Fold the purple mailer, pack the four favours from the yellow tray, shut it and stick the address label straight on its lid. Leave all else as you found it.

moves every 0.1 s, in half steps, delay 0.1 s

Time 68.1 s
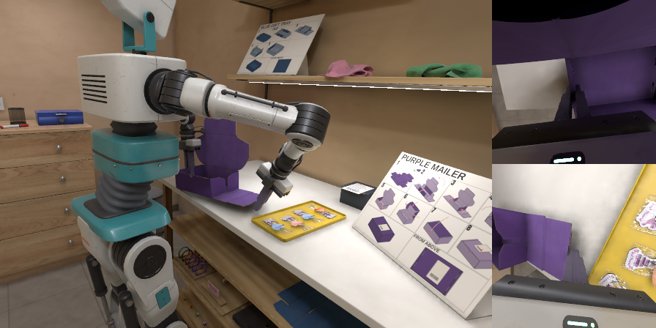C515 R514609505465588532565547440000e535518414 L443604572507600493573490433009e370510596

R486460514 L502502496502500502500
R490462510502500500540 L506502494504500506500
R488456512500500502540 L508502492506500508500
R478444520500500502540 L506500494508500508500
R460438538500500500532
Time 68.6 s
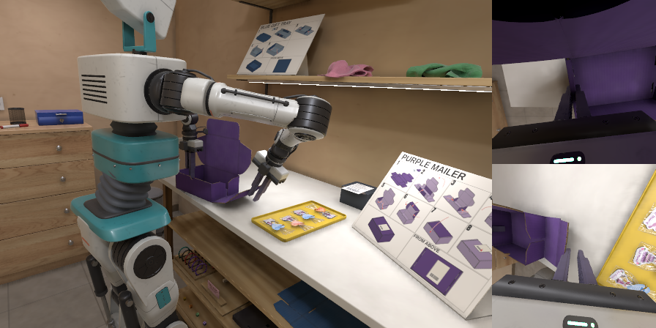C515 R511598508466588532565547440029e536514415 L443604572501600499574499433009e376509596

R443440551500500500500 L504500498
R435450559
R431466561e509492574
R431484563e507492578
R433500561
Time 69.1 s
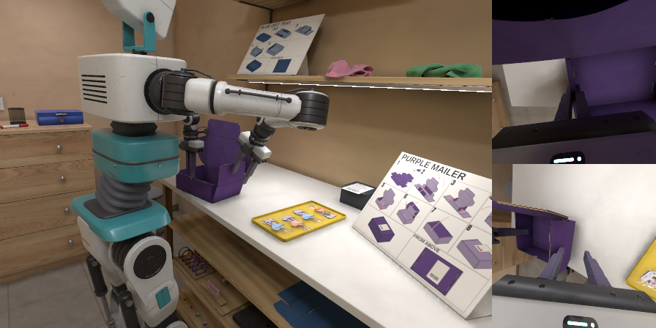C515 R495585523466588532565547440050e539511428 L443604571500600500574500432009e378509596

R447512549
R464520534500500500500
R476524522496500496500
R482526516492500490496
R488528512488500486500
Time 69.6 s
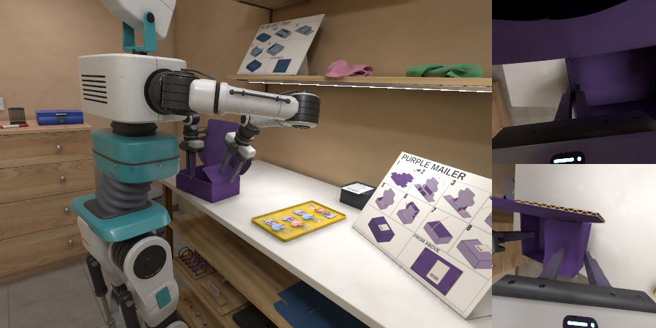C515 R484590533468590529566543438050e538513445 L443604571500600500573500432009e378509596

R492528508486500484500
R498526504484500482500
R498522502484500482500
R500520500482500482500
R500520500482498482500e475490560
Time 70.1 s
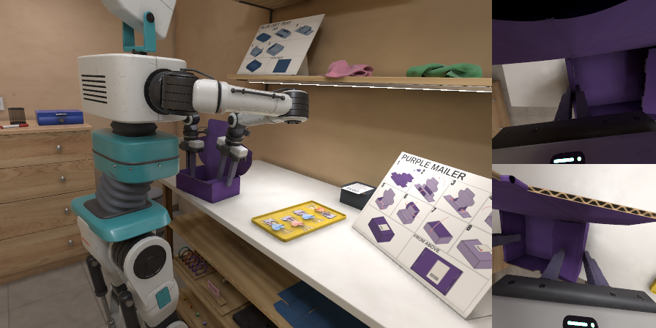C515 R483596534483597517571524434046e534512461 L443604571500600500574500432009e378509596

R500524502484498484500e475494554
R500530500486500484500e475500548
R500532500486500484500e471504550
R502532498484500484494
R506532492482500482500
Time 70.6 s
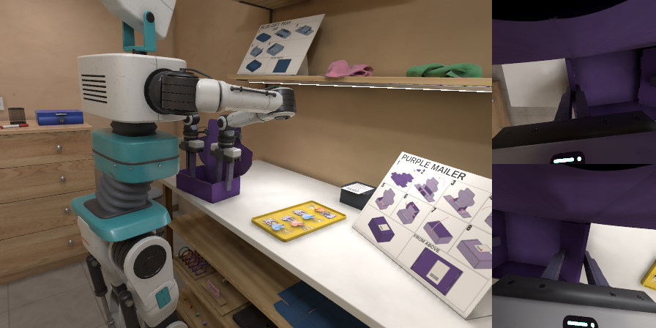C515 R482603535498600503573503432046e527511475 L444604571500600500574500432009e378509596

R512528486480500480486
R514516486482500480500
R512504490486500484490
R514502486490500488490
R516504484490500490490
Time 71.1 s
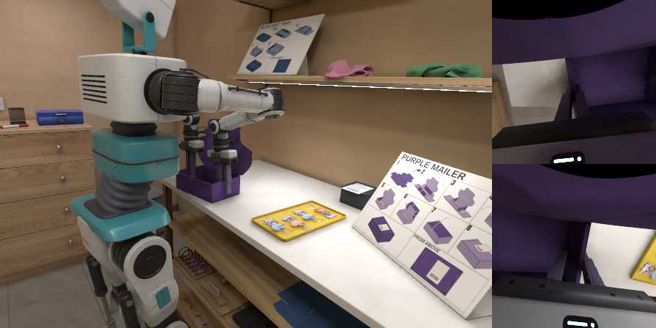C515 R485606533511599490573485433033e520512485 L443604571500600500574500432009e378509596

R514504488492500492490
hold
hold
R506506494494502494490
R506506494494502494490
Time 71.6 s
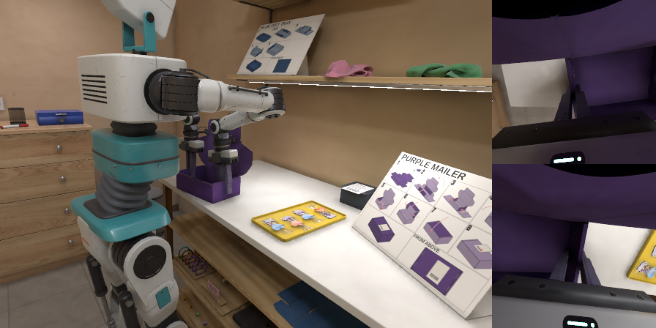C515 R486606531513599488572483433024e521511484 L444604571500600500574500432009e378509596

R502506498496500496490
R500506498502500502490
R498506500506500506491
R498504500506500506492
R500504500502500502493
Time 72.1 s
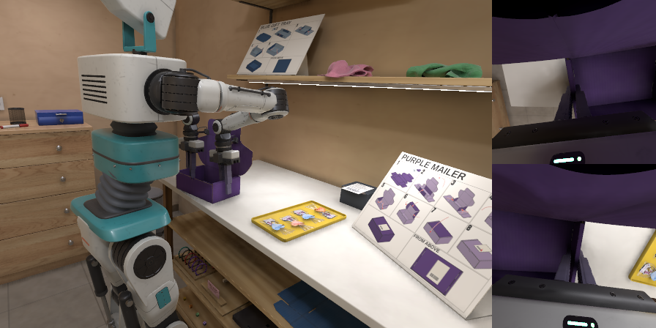C515 R486606531508599493573489433014e523511482 L443604571500600500574500432009e378509596

R502504498494500494493
R504506496486502486494
R504512494482502482494
R506518494480500480493e457500549
R506522494480500480492
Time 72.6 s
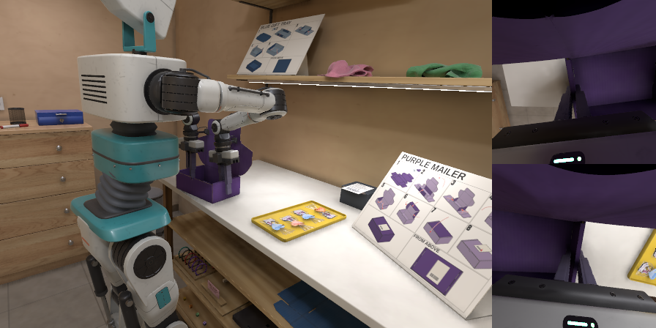C515 R486606531512599489572484433017e522512483 L443604571500600500574500432009e378509596

R506524494480500480491
R504518494484502484490
R504512496490502490526
R502510496
hold
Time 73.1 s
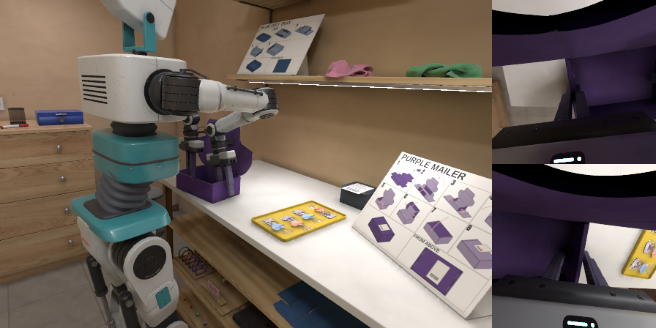C515 R487608530521596481570472435048e516512490 L443604571500600500574500432009e378509596

hold
hold
hold
hold
R494464508500498500494
R488430516502498502500
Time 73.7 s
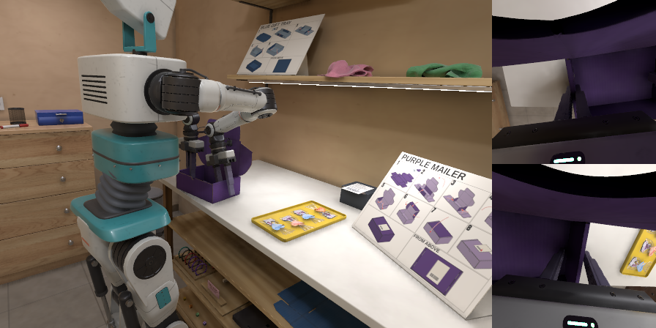C515 R487608530522595479569469435048e514512491 L444604571500600500574500432009e378509596

R484418518510500510500
R482428516518502522500
R480454518524500528500
R478482522524500526500e537496456
R484504516516500518500
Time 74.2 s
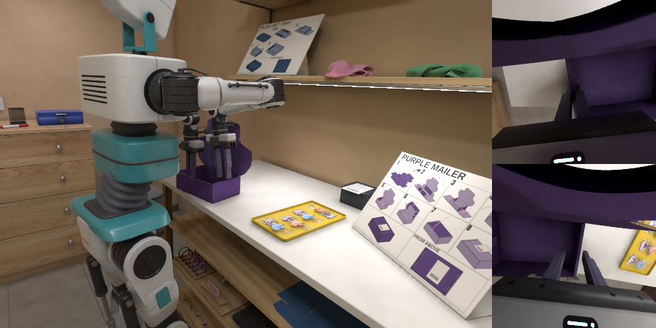C515 R483590535509599492573487433042e522504484 L444604571500600500574500432009e378509596

R492518506510500510500
R498528502
R500530500
R502524500
R502518500500500502500
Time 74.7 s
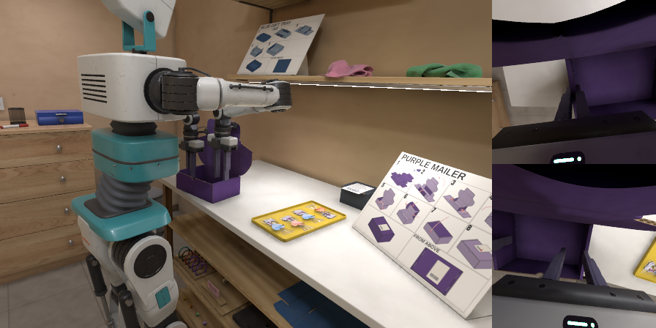C515 R480592537501600500573500432042e525506480 L444604571500600500574500432009e378509596

R504502498
R508486494502500502490
R520480482
R528486472
R524494478
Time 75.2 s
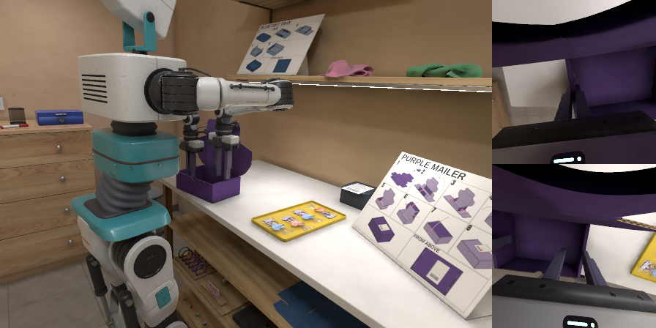C515 R482590535500600500573500432042e526505477 L443604571500600500574500432009e378509596

R514498490
hold
hold
hold
R514494484
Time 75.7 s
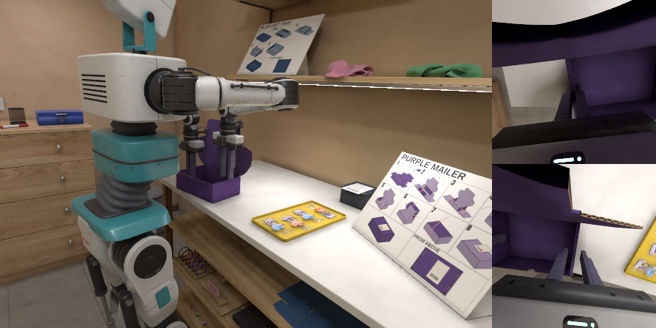C515 R486589532500600501573500432032e529504473 L443604571500600500574500432009e378509596

R528490468
R541486456500498500500e525482448
R549486453498494500503
R552488459498486500500
R552494467498478500505 L502498500
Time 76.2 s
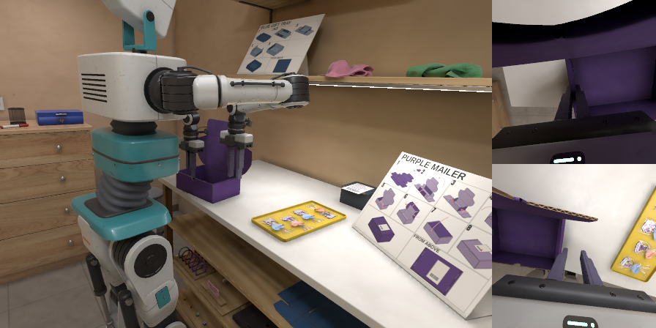C515 R495586523500600500576500435032e534501462 L444604571500600500574500432009e378509596

R548498477500474500500 L508480500
R544500483500474500500 L522464500
R542502485500474500500 L548470501500502500500
R540502486498472500505 L568488503
R540502486498472500500 L578498503
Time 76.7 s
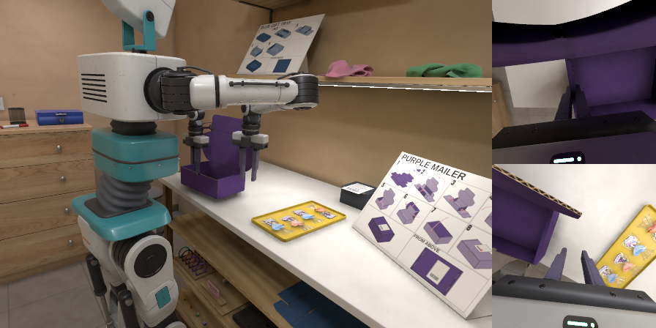C515 R508586517499600501589501455043e537501450 L451598571499600500573501432009e382507596

R540500486500472498500 L578500503500502498500
R540500486500474498500 L578500503e562500485
R542500489500474500504e502492478 L578500505500502498500
R542500489500472500500e502494478 L576502505500502498500
R540500486500472500500e502496476 L568506503
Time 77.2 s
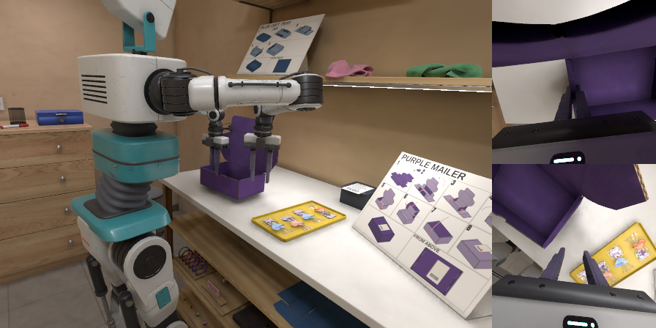C515 R519586513499600500598501480046e538501443 L472598572499600500572501431009e402508592

R538502484500472500500e502504476 L548520503
R540500486500474498505e502504476 L526532502500502498521
R540500488500474498500e502500482 L510524500
R540500488500472500500
R540502486500472500500 L500502500
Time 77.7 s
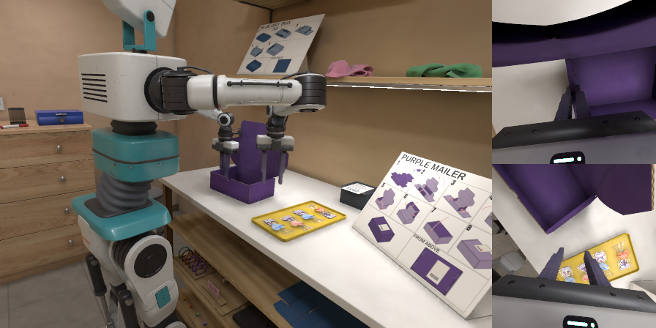C515 R530586510500600500600500506051e539501437 L481603573499600500571500430009e412512587

R540502484500474500505
R540500486500474498500
R540500486500472498500 L500494500
R540500486500472500500 L500468500
R540500486500472500504 L500438498
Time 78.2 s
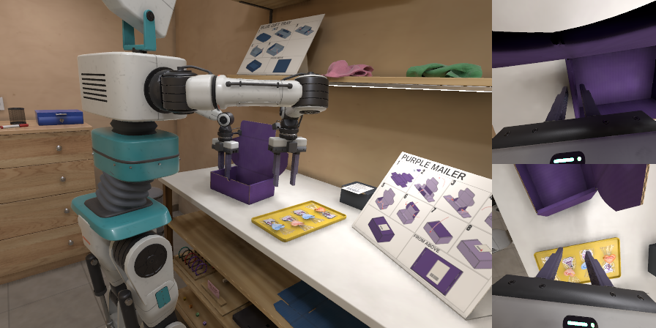C515 R541586506500600500595500532056e539502433 L481602573500600500571500430030e412512587

R540500486500472500500 L496414502
R540502486500474500500 L484406508
R540506488500474498500 L458418521
R540512488500474498504 L432436537
R534534490500478500500 L419444545e414468525
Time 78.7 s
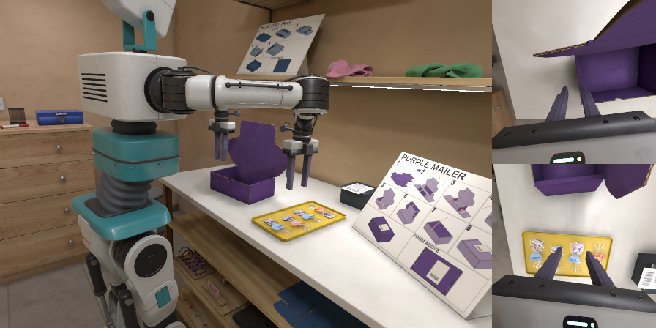C515 R552587502500600500584500555065e539503430 L475581576500600500571500430030e404502591

R524554492500482500500e500516506 L419448547e410468519
R512558494e500516508 L419448547
R504546500e500514508 L419450545
R500528500 L432458539
L448468529
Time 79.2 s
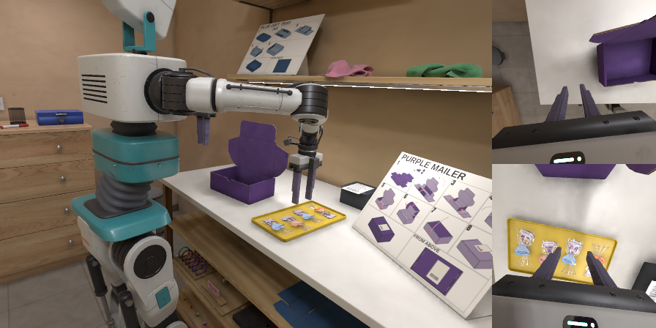C515 R556600501499600500577501563064e539507432 L453566588501600500571500430030e380494596

L468480518
L486490510
L496498504
hold
hold
R500516500500506500500
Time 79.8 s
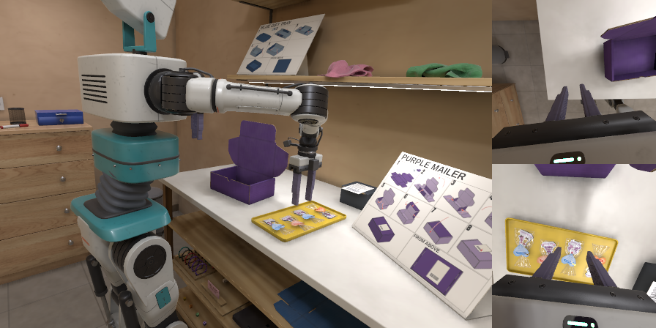C515 R557600501500600500577500563064e539508432 L447562592500600500571500430030e372493596

R502530500500510500500
R502538498500510500500
R500538500500508500500
R498536500
R500528500
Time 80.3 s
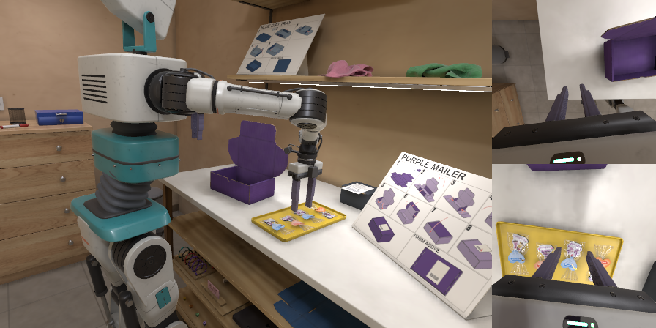C515 R557607500499600500582501558064e539511434 L447563592500600500571500430030e372493596

R500516500
R500504500
hold
R500500500500500500495
hold
hold
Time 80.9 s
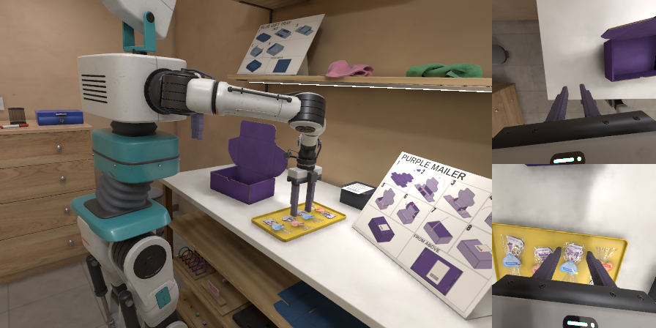C515 R557611500500600500582500557064e539513434 L447563592500600500571500430030e372493596

hold
R500500500500500500495
hold
R500500500500500500495
hold
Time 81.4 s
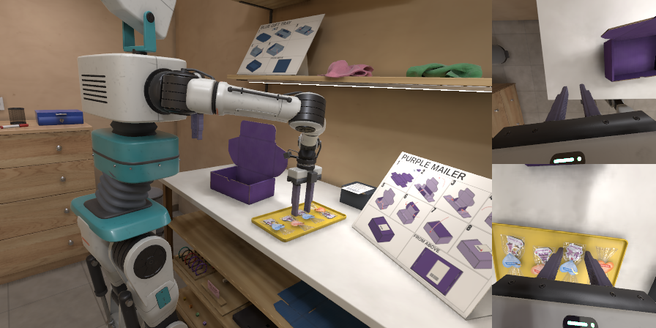C515 R557611501500600500582500557050e539513434 L447563592500600500571500430030e372493596

R500500500500500500495
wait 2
R500490500
R500480500
R500470500
R502466500
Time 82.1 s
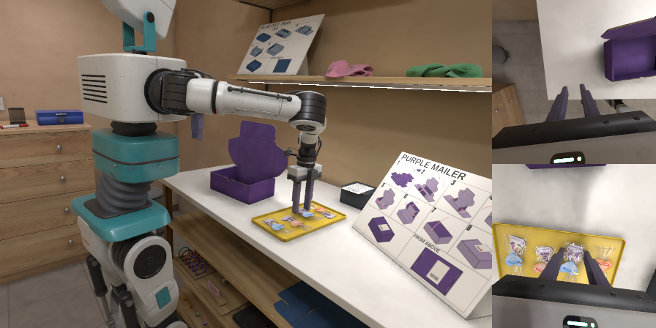C515 R557608500500600500582500557050e539512434 L447563592500600500571500430030e372493596

R502476500
R500488500
hold
hold
hold
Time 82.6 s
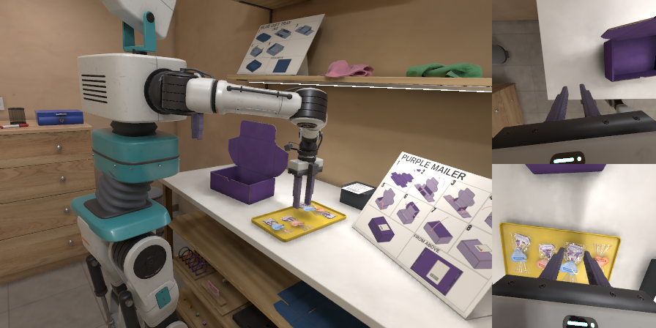C515 R557604500500600500582500557050e539510432 L447563592500600500571500430030e372493596

R498470500e500480492
R496438502500502500500e500466486
R480420510500510500500
R460424520500518500500
R444448527498528500500 L500500500
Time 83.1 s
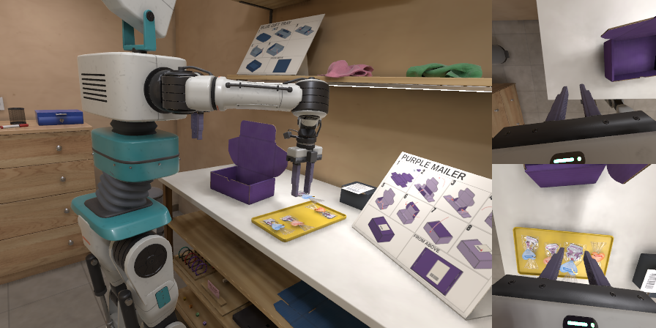C515 R554591502500600501585500553050e539505430 L447563592500600500571500430030e372493596

R432476533498534502500
R426494537500536502500e500490534
R426500539500536500500
R430500541500536500500
R433500545500536502500
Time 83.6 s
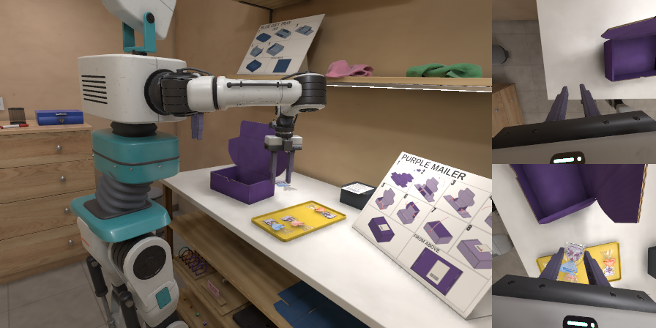C515 R535585512501600500597499524050e539501437 L447563592500600500571500430030e372494596

R437500549500538502500
R441500553500538502500
R447500559502536500500e487498562
R451500563502536500500e483496568
R455500567500536500500e477500572
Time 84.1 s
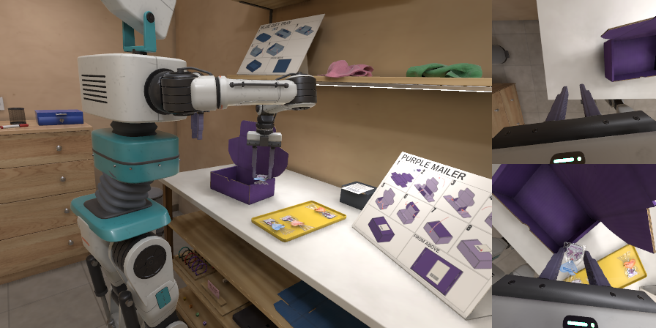C515 R519585526500600500599500489050e537501453 L447562592500600500571500430030e372493596

R457500569500536500500e473502570
R461500572502536500500
R461498574502538500500
R461500574502538500500
R461500574502536500500
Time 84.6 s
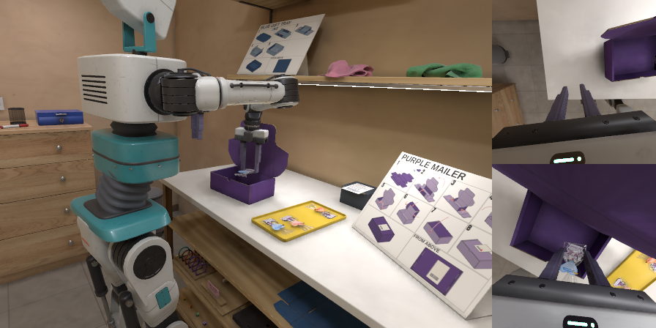C515 R508585546500600499589500455050e529502473 L447562592500600500571500430030e372494596

R463500574502536500500
R463506570502534500500e447508563
R471532554502526500500e453520551
R484562534502516498500e466536534
R494582516e478542516
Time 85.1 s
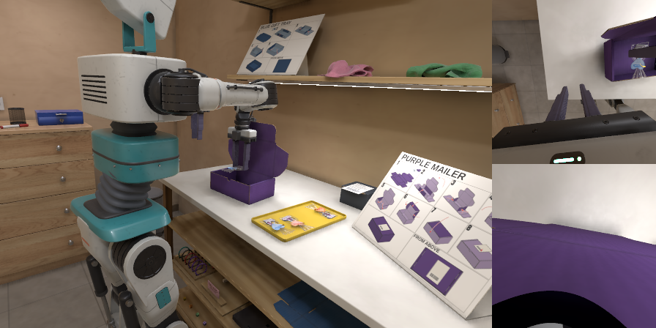C515 R499590563499600499572500431050e515506490 L447563592500600500571500430030e372494596

R498584506502502500500
R502580500
R500570500500500500511
R500540500
R500512500
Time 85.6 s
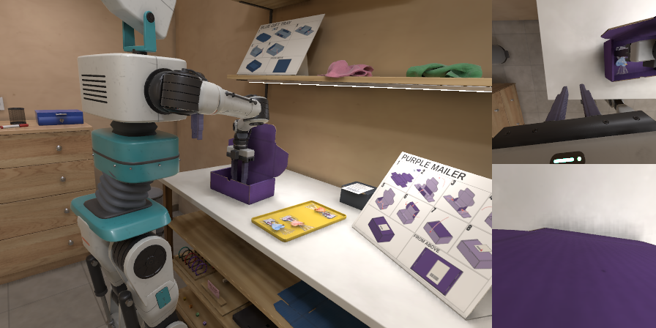C515 R498611564499600499571500429050e510519494 L447563592500600500571500430030e372493596

hold
hold
hold
R500470500
R500438500
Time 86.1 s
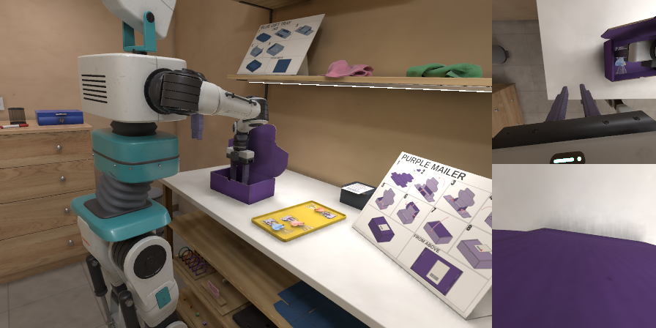C515 R498611564500600500571500429061e509519494 L447563592500600500571500430030e372493596

R500412500e520448490
R502406496500498500500e520442490
R508422476500488500500e532448474
R517448452500476500500
R523474436498468500500
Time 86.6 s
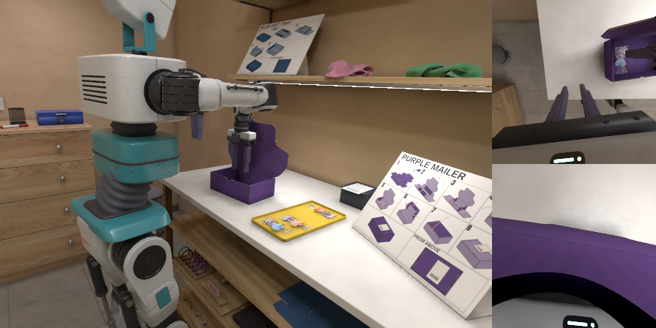C515 R499589561500600501575500434061e516507490 L447563592500600500571500430030e372494595

R525492430498466502500
R525502428498464502500
R525502426500464500500
R525502426498464500500e537486434
R525502428498464500500
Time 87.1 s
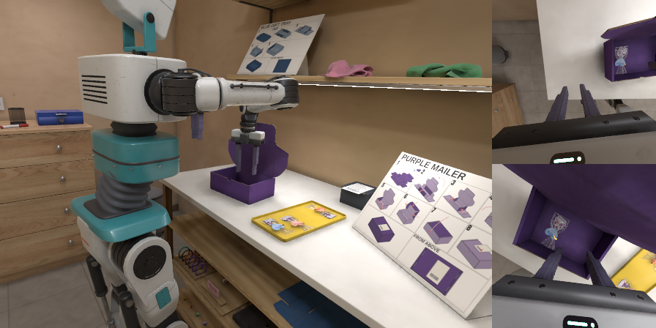C515 R506587541500600501593500462061e529503473 L447563592500600500571500430030e372494596

R525502428498464500500
R525502426498464500503
R525500426498464500500
R525500428498464500500
R525502428498464500500
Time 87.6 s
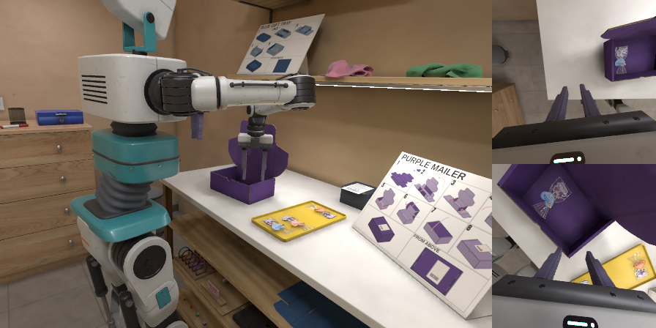C515 R513587521500600501600500496064e536502454 L447563592500600500571500430030e372494596

R525502426500464500500e511494424
R525502426500464500500e507490424
R525500428498464500500e503496426
R525502428498464500500
R525502428498464500500
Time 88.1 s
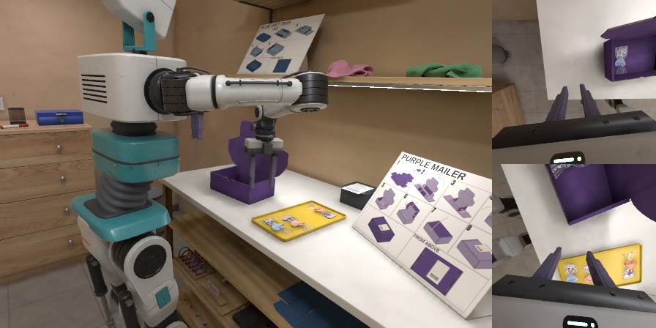C515 R519588502500600501595500530064e539501433 L447563592500600500571500430030e372493596

R525500426498464500500
R525504426498464500500
R525518430500466500500
R523536436500468500500
R515548458498478500500
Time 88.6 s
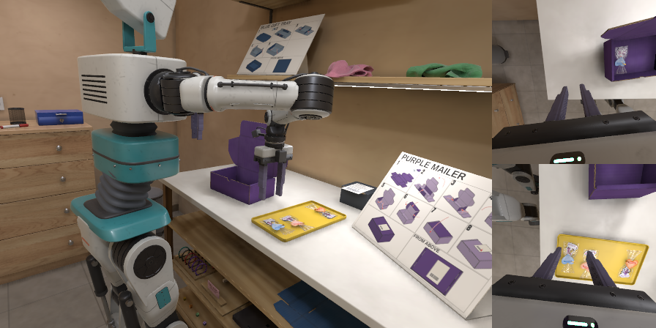C515 R526591482500600501580500560064e536503411 L447563592500600500571500430030e372494596

R506552482
R502538496500498500500
R502520498
hold
hold
